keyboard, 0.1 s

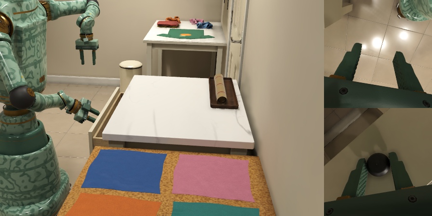R -290 744 1642, 79 56 25, 8 -51 86, 34. L -380 532 1898, 1 100 1, -100 1 9, 50. Base. Camera 1461, 1 38 92, 100 -2 0

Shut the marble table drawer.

R> d7 s1 x34
